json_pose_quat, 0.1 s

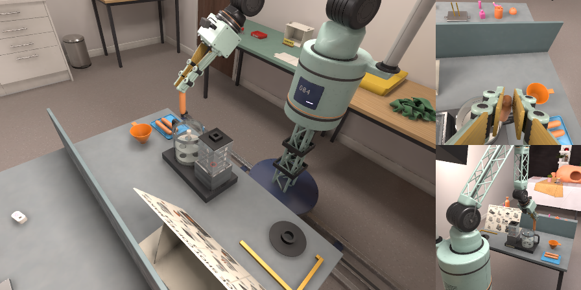R 674 -213 339, 61 -19 -77, -27 -96 2, 16. Camera 1118 428 767, -53 -52 -68, -75 66 7
{"arm": {"position": [0.674, -0.213, 0.339], "rotation": [0.056, 0.932, -0.127, 0.335], "gripper": 0.016}}

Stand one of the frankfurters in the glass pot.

{"arm": {"position": [0.700, -0.180, 0.344], "rotation": [0.013, 0.940, -0.034, 0.340]}}
